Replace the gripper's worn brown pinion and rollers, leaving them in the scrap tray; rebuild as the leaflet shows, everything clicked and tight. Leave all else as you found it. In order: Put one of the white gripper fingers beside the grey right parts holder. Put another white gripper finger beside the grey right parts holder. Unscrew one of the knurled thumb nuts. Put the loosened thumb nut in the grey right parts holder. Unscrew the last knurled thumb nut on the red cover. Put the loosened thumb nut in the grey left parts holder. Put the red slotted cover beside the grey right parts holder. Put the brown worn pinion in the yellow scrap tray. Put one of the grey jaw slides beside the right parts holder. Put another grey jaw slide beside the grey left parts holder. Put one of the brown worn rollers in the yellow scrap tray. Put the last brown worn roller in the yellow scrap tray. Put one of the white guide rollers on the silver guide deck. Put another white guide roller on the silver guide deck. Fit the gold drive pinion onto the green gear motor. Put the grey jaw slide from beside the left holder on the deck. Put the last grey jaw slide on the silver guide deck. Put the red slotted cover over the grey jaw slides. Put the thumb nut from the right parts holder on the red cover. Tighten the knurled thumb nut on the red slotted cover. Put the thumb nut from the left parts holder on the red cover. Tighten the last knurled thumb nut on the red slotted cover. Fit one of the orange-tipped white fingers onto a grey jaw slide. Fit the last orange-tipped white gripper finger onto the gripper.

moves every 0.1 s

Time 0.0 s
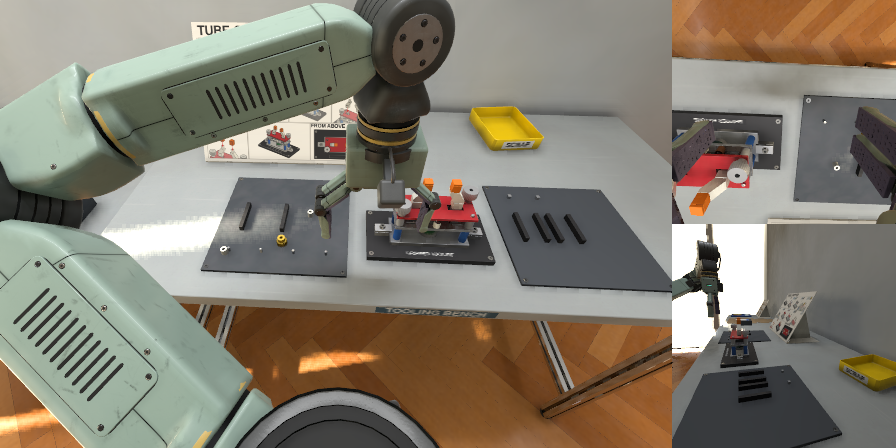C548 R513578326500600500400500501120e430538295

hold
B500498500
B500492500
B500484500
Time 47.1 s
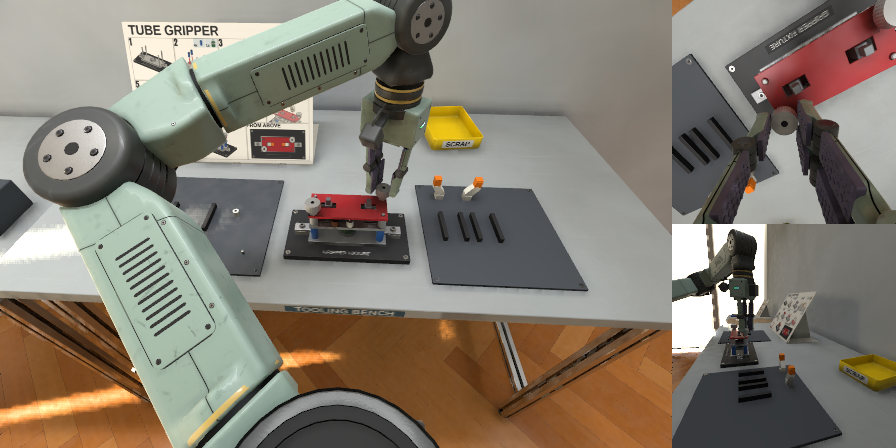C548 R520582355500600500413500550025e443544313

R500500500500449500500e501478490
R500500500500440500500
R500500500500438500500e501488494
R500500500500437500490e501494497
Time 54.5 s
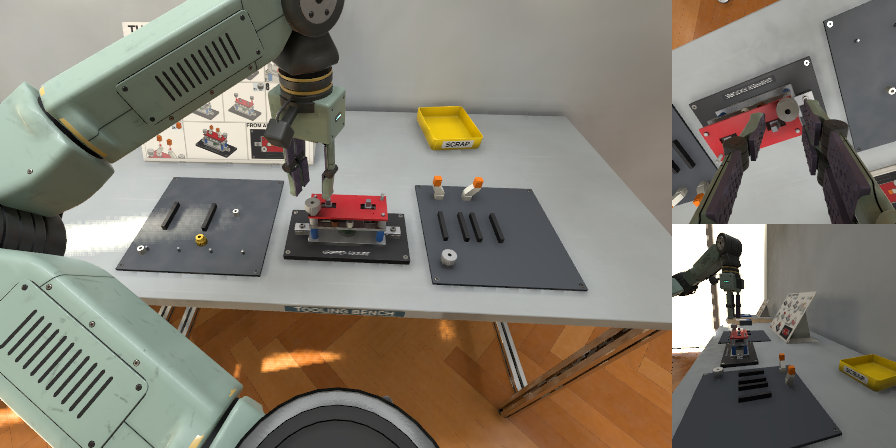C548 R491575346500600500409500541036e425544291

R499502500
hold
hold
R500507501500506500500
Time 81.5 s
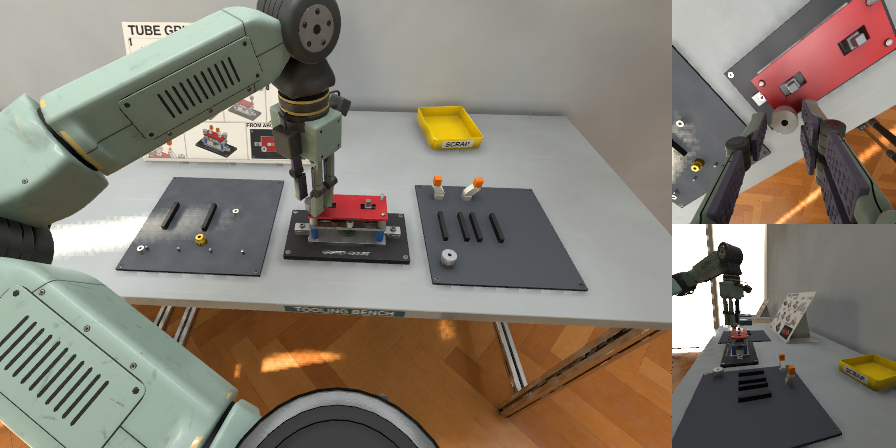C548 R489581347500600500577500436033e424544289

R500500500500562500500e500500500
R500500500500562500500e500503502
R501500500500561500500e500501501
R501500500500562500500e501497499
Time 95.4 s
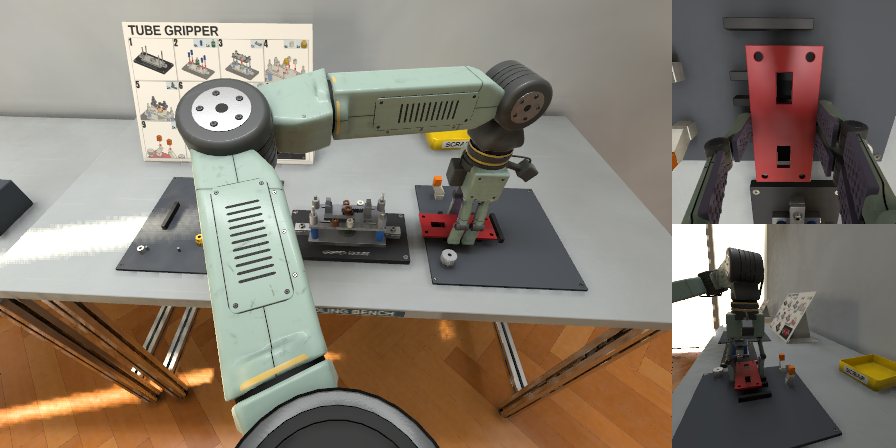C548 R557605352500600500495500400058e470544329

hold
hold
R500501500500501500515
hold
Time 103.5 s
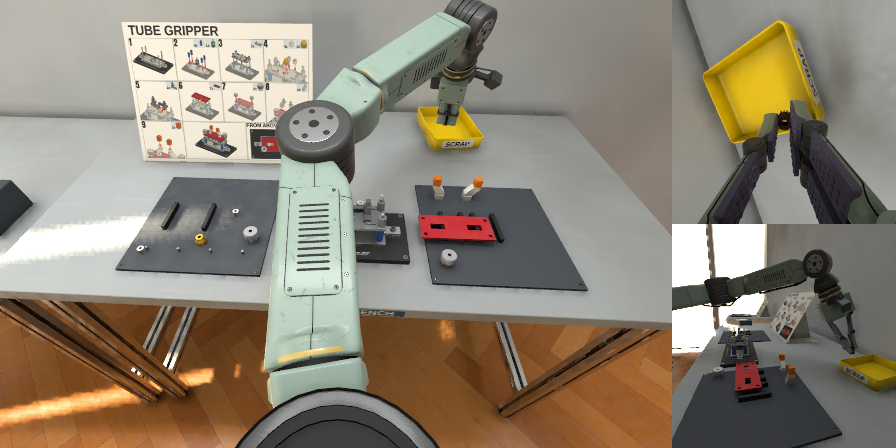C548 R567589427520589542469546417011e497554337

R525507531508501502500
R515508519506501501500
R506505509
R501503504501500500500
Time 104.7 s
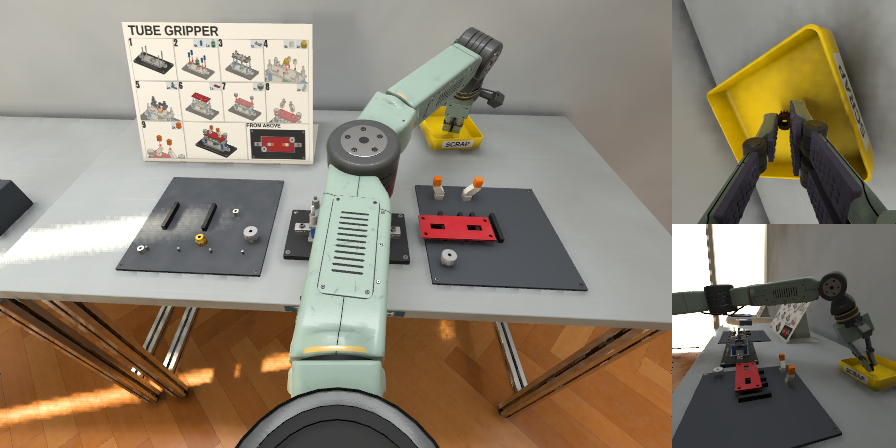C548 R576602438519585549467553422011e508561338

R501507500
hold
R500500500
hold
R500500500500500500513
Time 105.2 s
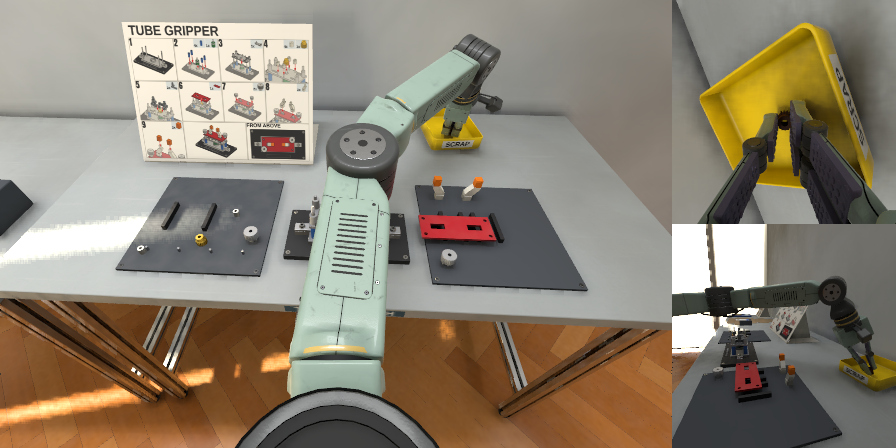C548 R576604438519585549467553422011e508562338

hold
hold
hold
R500499500
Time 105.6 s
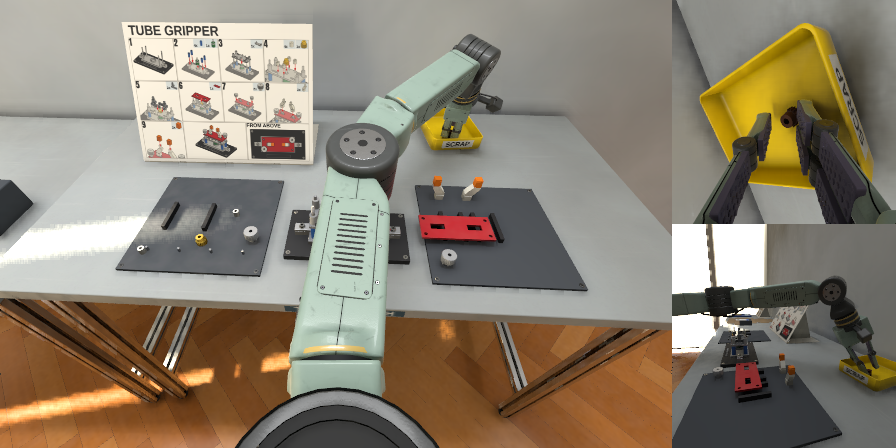C548 R576604438519585549467553422024e508562338

R500492500
R500482500
R499471498
R496466494499502501500
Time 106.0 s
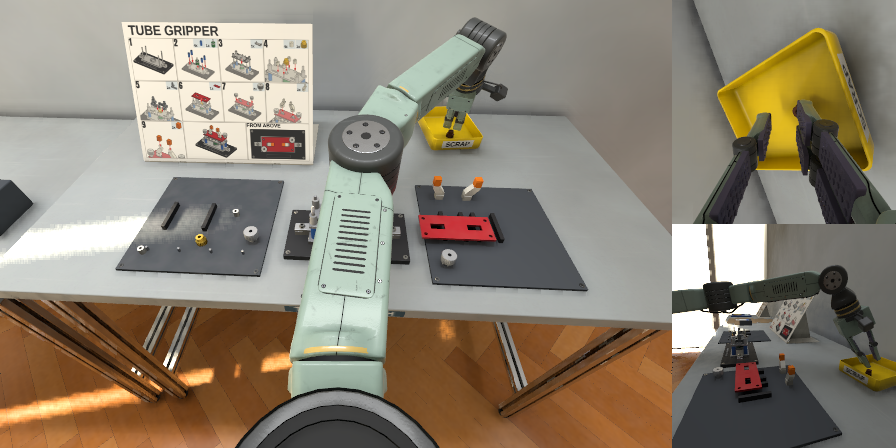C548 R576595437519585549466553422024e509558337

R484471479498507505500
R472480462496513510500
R464488452495517512500
R463491448494519512500
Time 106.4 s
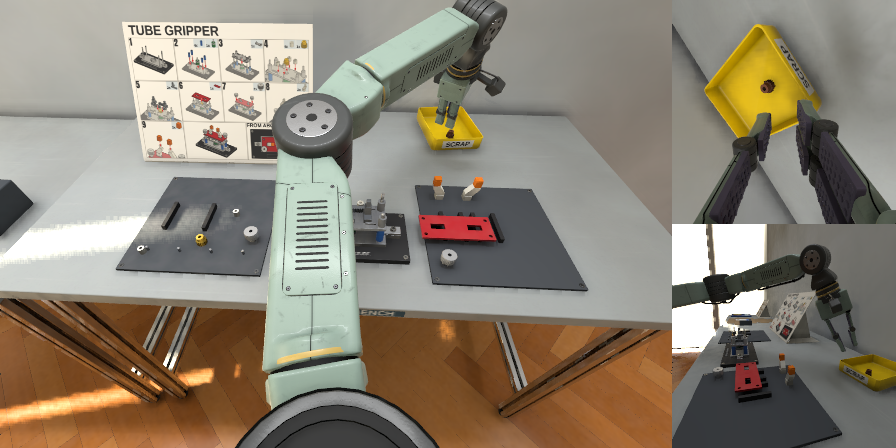C548 R566587424517589543449545427024e493551336

R463493447493520512500
R463494447492520512500
R463493448492520511500
R462493446492521511500
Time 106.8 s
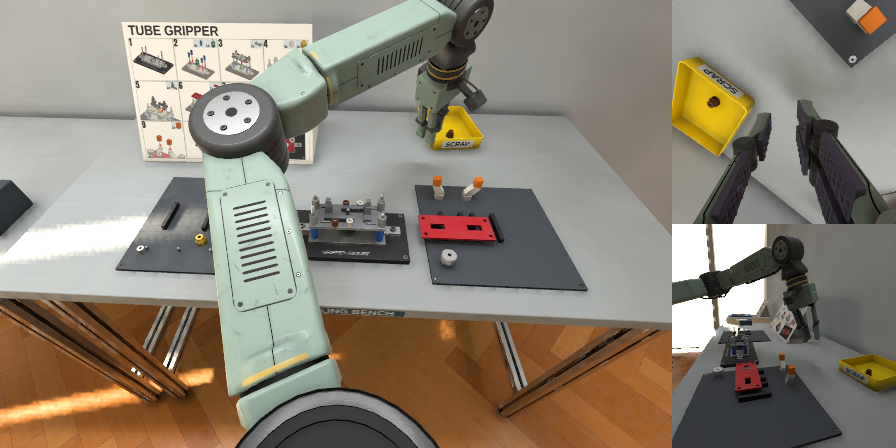C548 R549584400512595530421527444024e473546330

R461493446492521510500
R462493446491521509500e463498482
R463493448491520508500
R463494448491521508500
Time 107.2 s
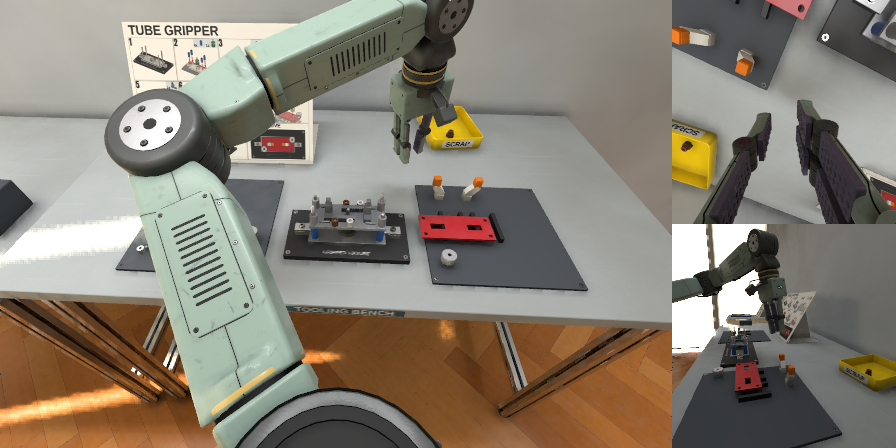C548 R535581381507598519407514465024e456544322

R462493447490521507500
R463493447490521506500
R466495451490520505500
R469498456491518505500e476498478
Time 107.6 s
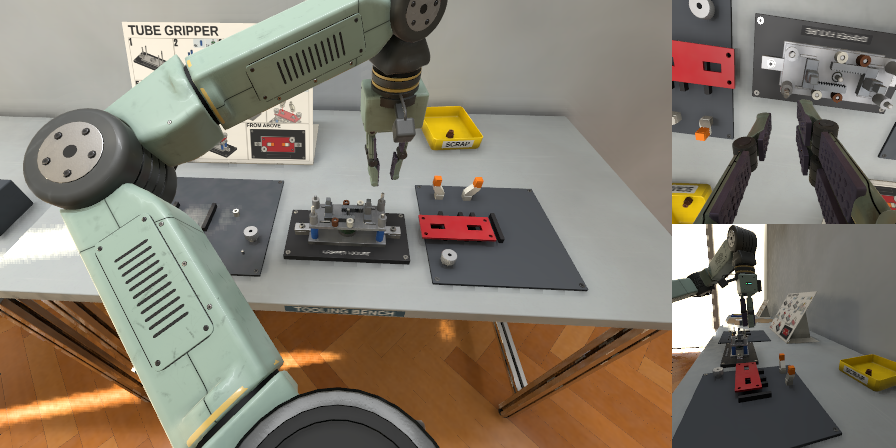C548 R520578359503600507400503493024e443544313

R477504469493513503500e482491479
R488508483496507502500e489494486
R495507493e496499495
hold
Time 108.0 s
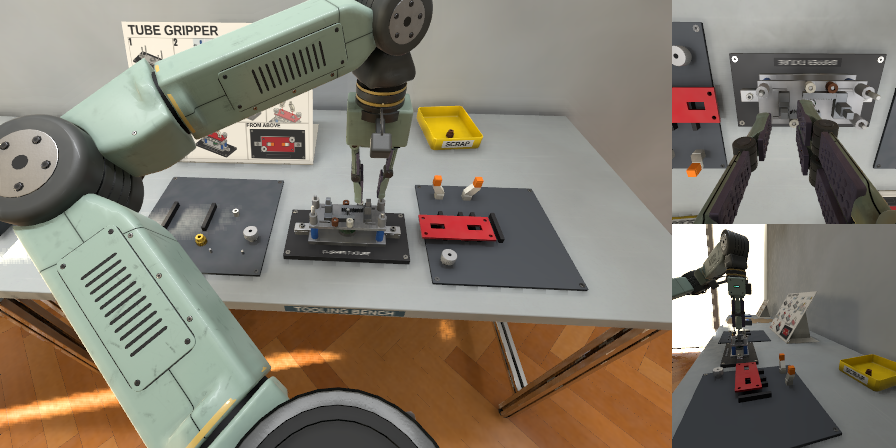C548 R513580350500600501400500505024e438542307

R500500500499500500500
hold
R500502500
R500506500
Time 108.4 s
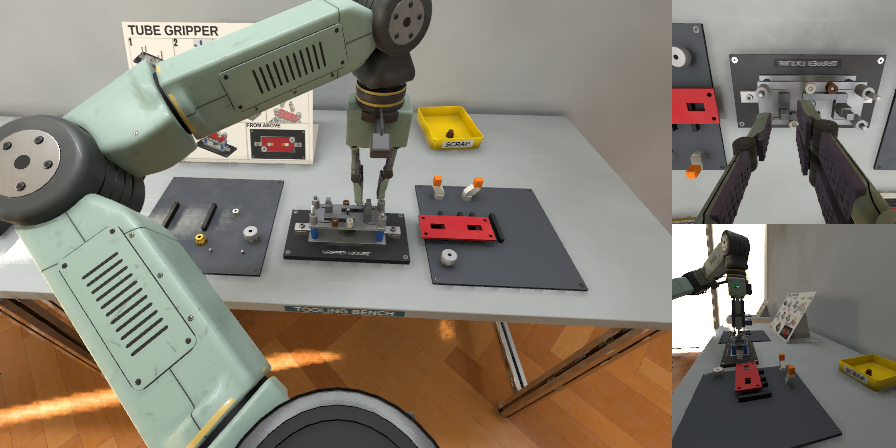C548 R514580350500600500400500506024e438542307

R500511500
R500516500
R500518500
R500515500
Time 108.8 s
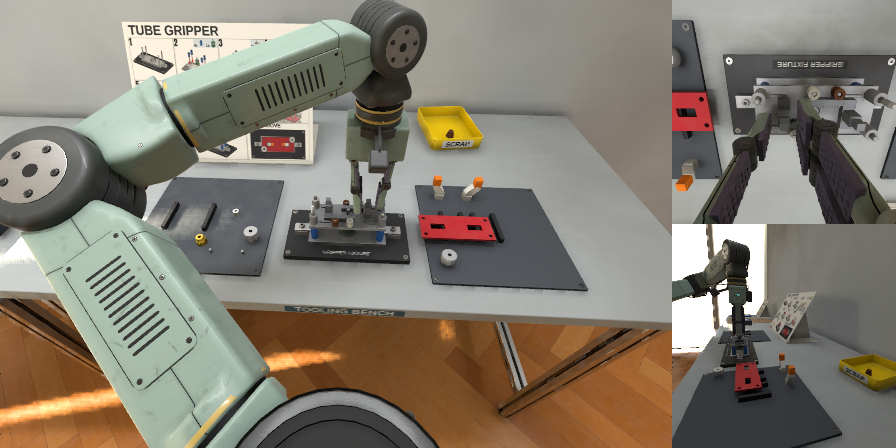C548 R514586350500600500400500506024e437545308

R500511500
R500506500
R500502500
hold
hold
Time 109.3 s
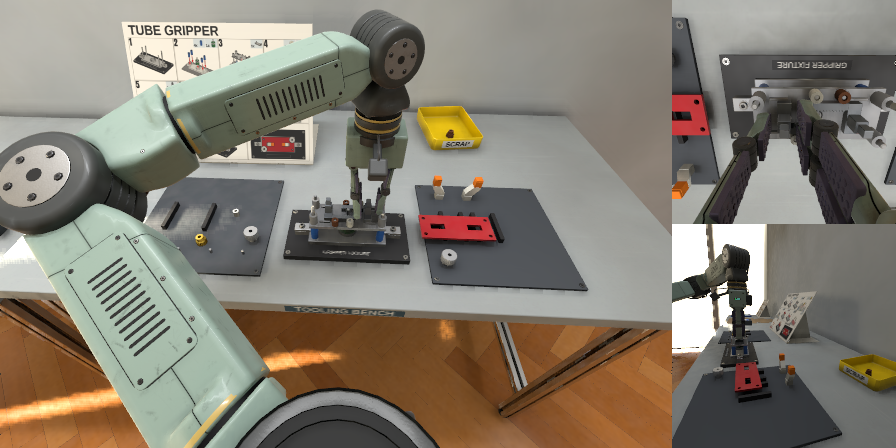C548 R514589350500600500400500506024e436547308

R500500500500500500483
hold
hold
hold
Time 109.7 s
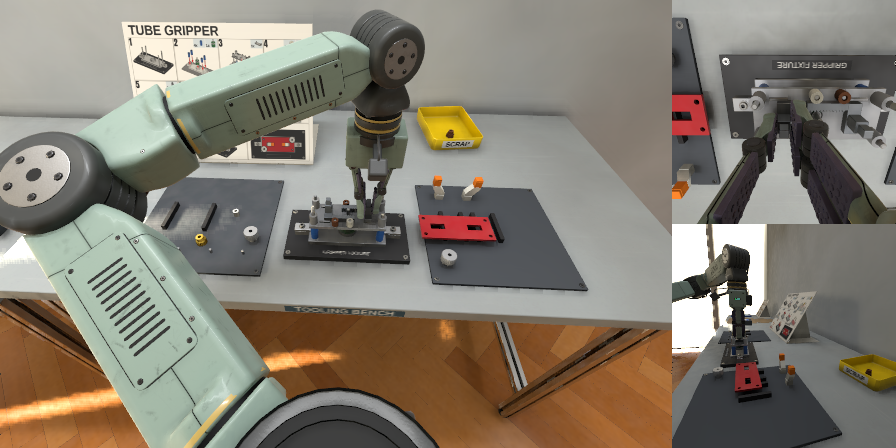C548 R514589350500600500400500506012e436547308

hold
hold
hold
hold
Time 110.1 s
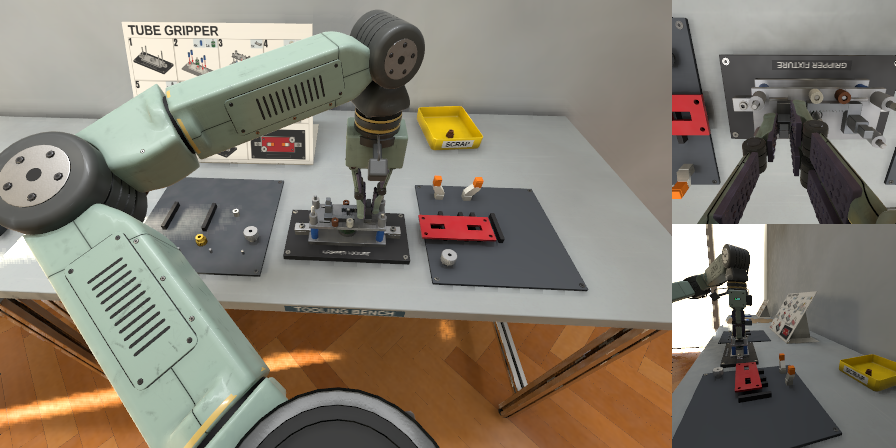C548 R514589350500600500400500506011e436547308

R500496500
R500490500
R500481500
R501473499
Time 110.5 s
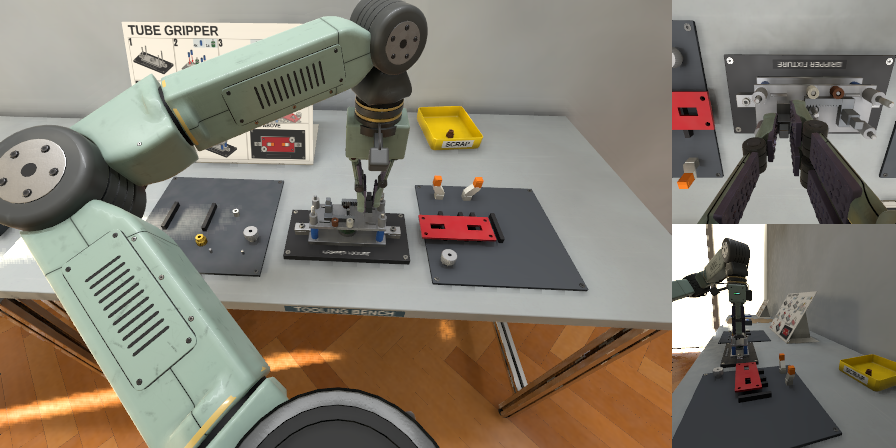C548 R513585350500600500400500506011e437545307

R513473496
R533479490
R549492485
R556505482e534486521
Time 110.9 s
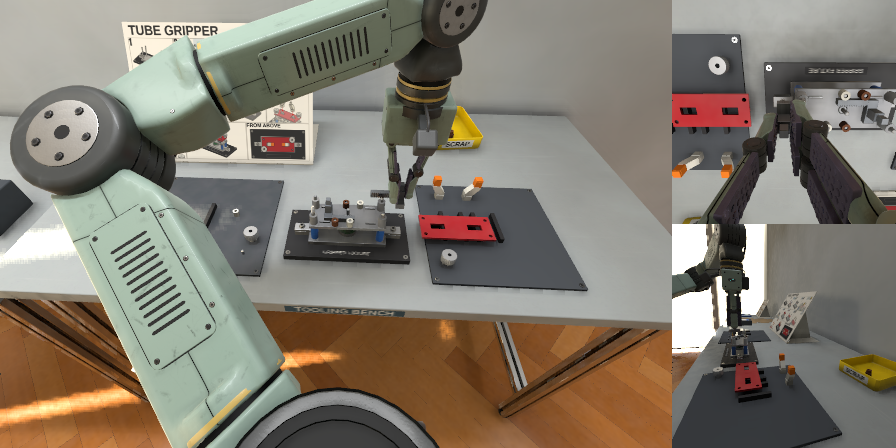C548 R528577346499600500400499506011e445538312

R555516482e534491521
R555522483
R554525483e538505525
R554526482e542517529
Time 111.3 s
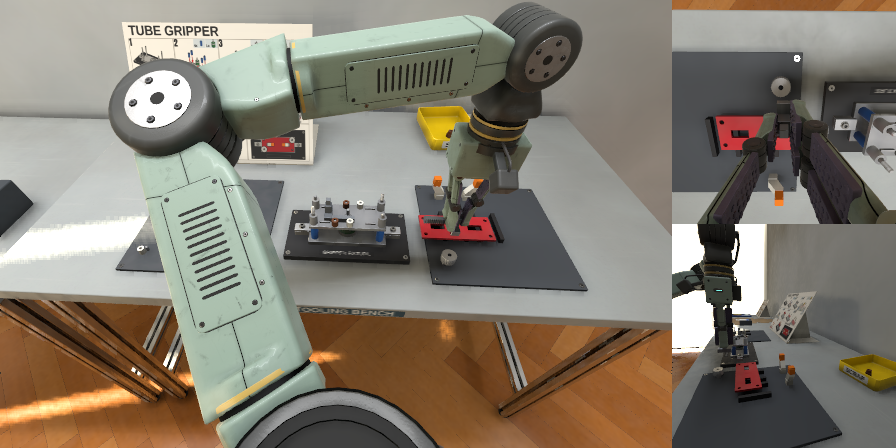C548 R551587338499600500400499506011e461537322

R553526483e544518527
R551527484
R540526487
R523526492
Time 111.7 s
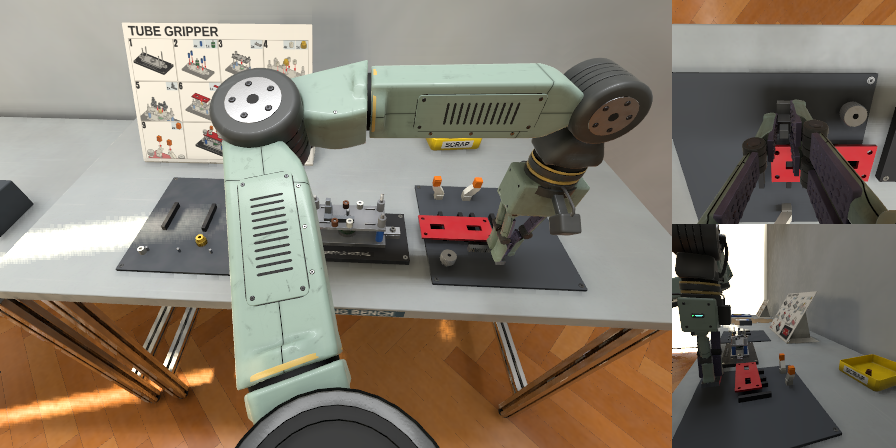C548 R570598332499600500400499506011e479542331

R509522497
R502515500
R500508500
R500503500
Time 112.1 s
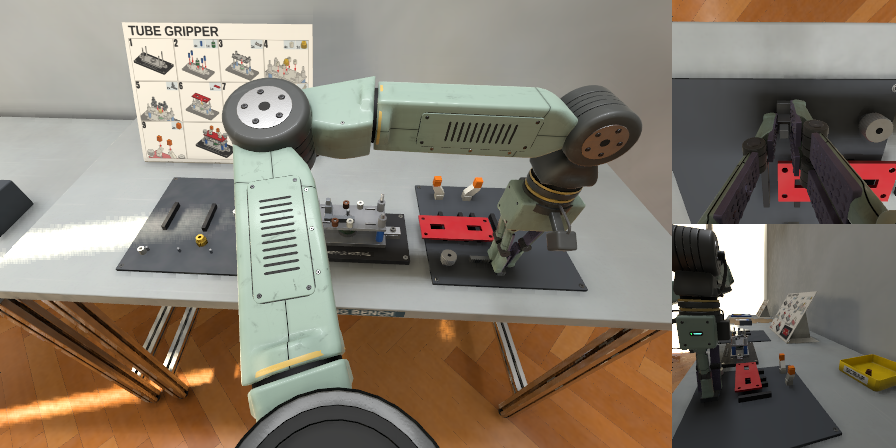C548 R571603332500600500400500506011e481545333

hold
hold
R500501500500500500511
hold
hold
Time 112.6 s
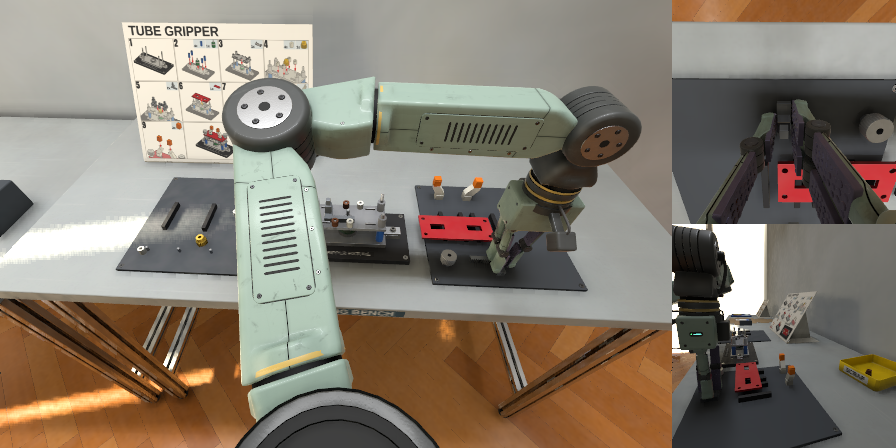C548 R571604332500600500400500506015e481545333

hold
hold
hold
R500496500
R500488500
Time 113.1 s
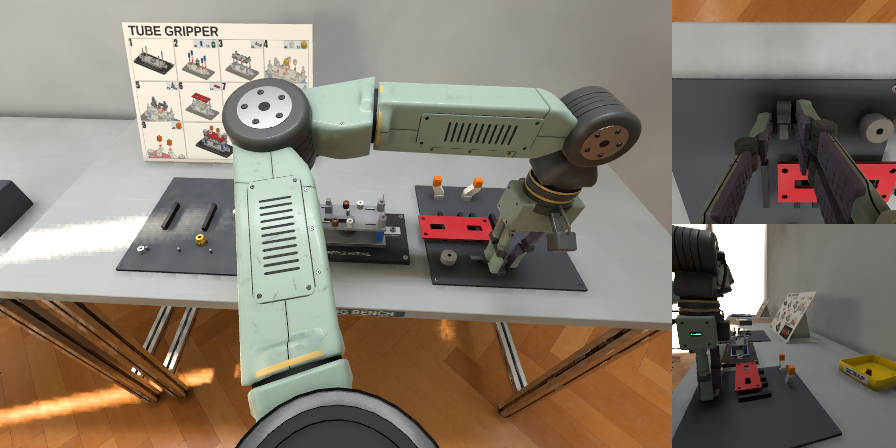C548 R571603332500600500400500506022e481545332

R500478501
R498470501500498500500
R489469503500487500500
R474475507500469500500e476491490
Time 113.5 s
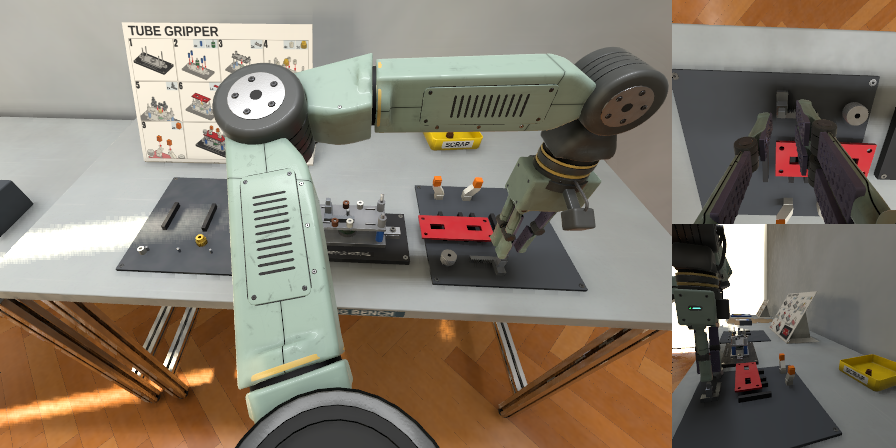C548 R570592332500600500400500498022e480540330

R461482510500454500500e465495487
R457488511500449500500e461492482
R457491511500448501500e462496482
R456491511500446501500e464499482
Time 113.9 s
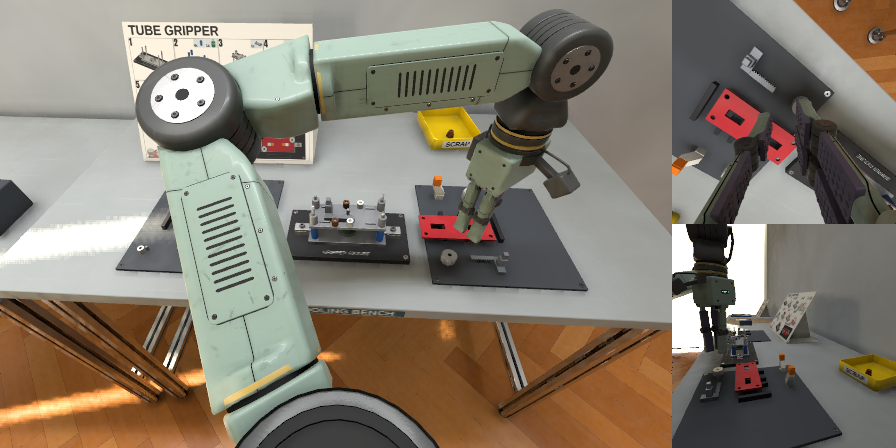C548 R555586336500600500419501442022e464537324

R456491512500446500500e464492476
R456492512500448500500e466496477
R455491511499447500500e468499477
R456492511499447500500e471494473
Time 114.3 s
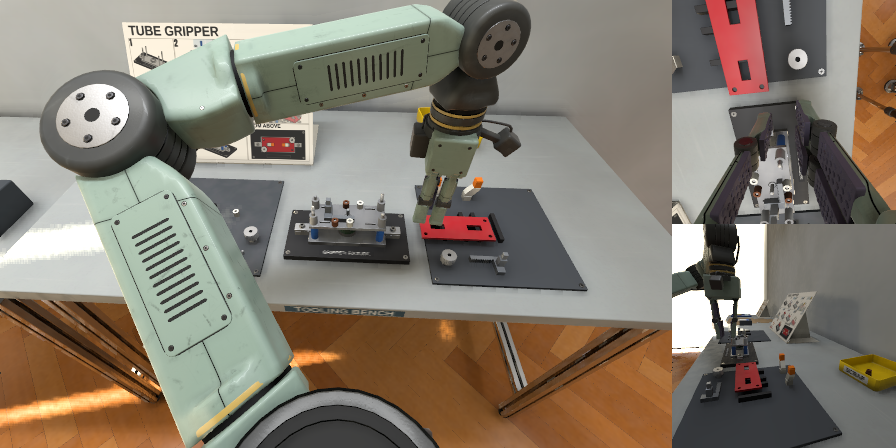C548 R534582342501600500493500400022e449536314

R457492512500447501500e473497475
R457493511500448501500e476499477
R456495512500447501500e477494472
R455496512500446501500e479498474
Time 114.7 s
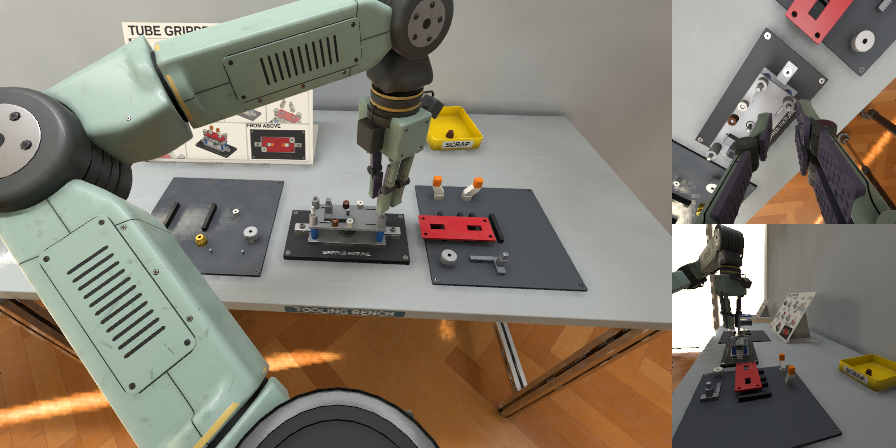C548 R516579346500600500564500423022e438534303

R457496511500447500500e481501477
R459497511500450500500e484496476
R466502508500459501500
R478507505500473501500e492500488
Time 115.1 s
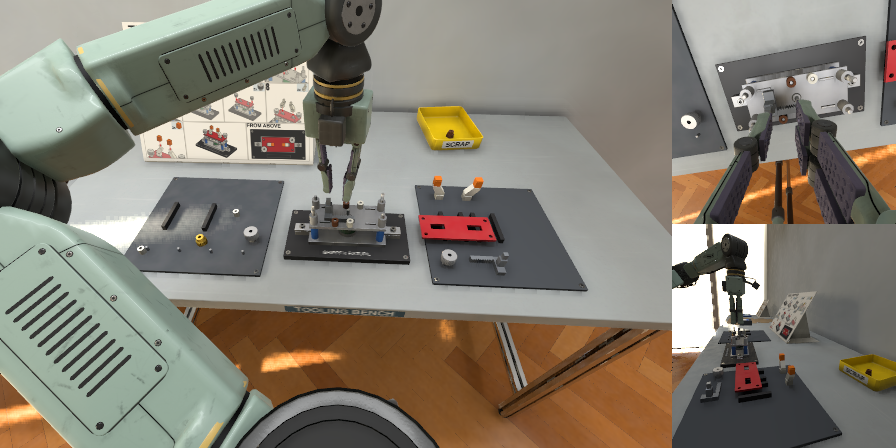C548 R499578351500600500598500483022e431533293

R489508503500487500500e495507497
Re497507501
hold
hold
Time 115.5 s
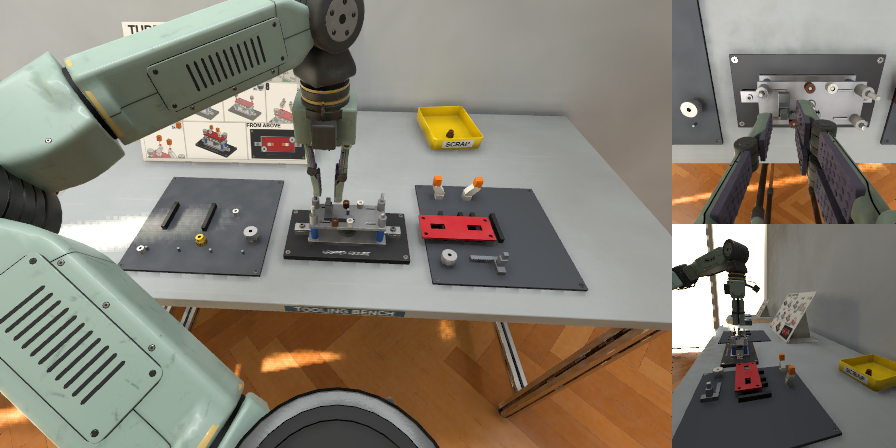C548 R496580351500600500600500494022e430535292

hold
R500506500
R500511500500499500500
R500516500
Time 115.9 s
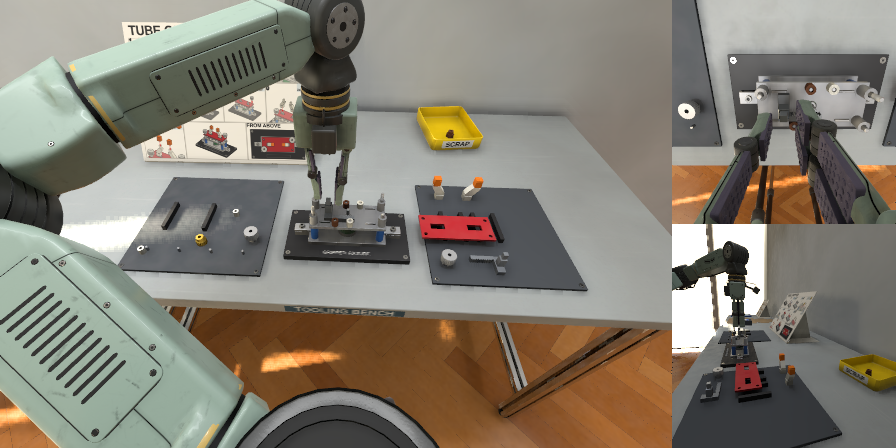C548 R496583351500600500600500494022e429536292

R500518499
R500516500
R500511500
hold
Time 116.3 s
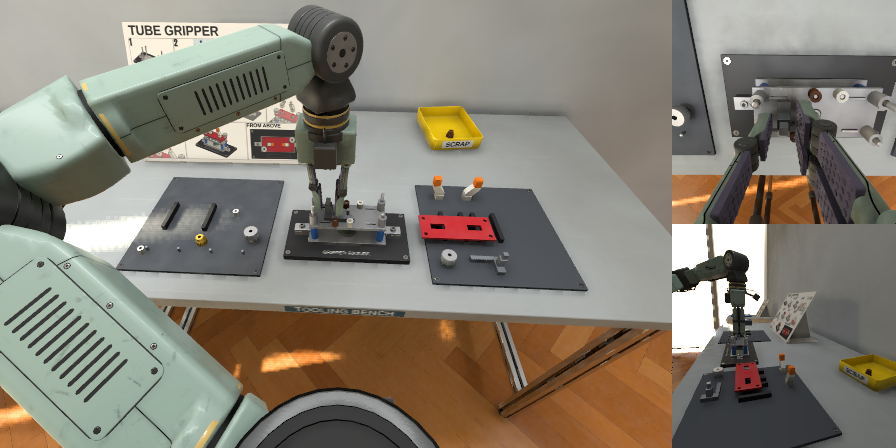C548 R496589351500600500600500495022e428539293

R500502500
hold
hold
R500500500500500500485
hold
